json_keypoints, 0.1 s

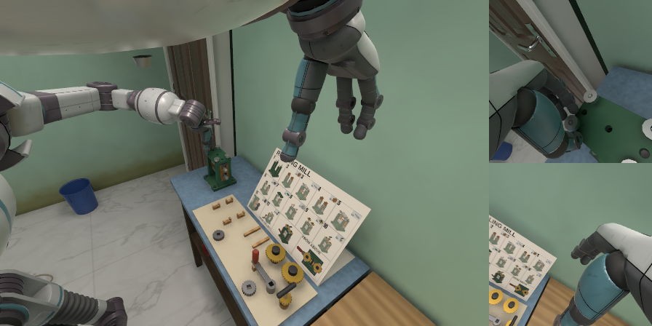R 579 -381 566, 0 0 -100, 100 0 0, 119, tips 21 -14 152, 30 130 154, 6 130 155. L 672 320 184, 0 -1 -100, -51 -86 0, 29, tips 21 -33 153, 33 -83 154, 9 -83 154. Camera 311 -566 721, 46 70 -56, 83 -55 -1
{"right": {"points": [578.2, -380.7, 685.9, 509.0, -381.0, 565.7, 648.0, -380.9, 566.1], "thumb": [21.3, -13.6, 151.9], "index": [30.0, 129.6, 153.6], "middle": [5.7, 130.3, 154.5]}, "left": {"points": [671.8, 320.6, 304.0, 659.7, 298.3, 184.2, 685.0, 340.8, 183.9], "thumb": [21.4, -33.3, 152.8], "index": [33.5, -83.2, 154.4], "middle": [8.6, -83.2, 154.1]}}

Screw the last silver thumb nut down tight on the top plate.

{"right": {"points": [578.2, -380.7, 686.0, 509.1, -381.1, 565.8, 648.1, -380.9, 566.2], "thumb": [21.2, -13.5, 151.9]}, "left": {"points": [672.3, 321.4, 305.0, 662.1, 302.7, 185.1, 683.6, 338.0, 184.9], "thumb": [21.4, -37.3, 152.8], "index": [33.5, -79.2, 154.4], "middle": [8.6, -79.3, 154.0]}}
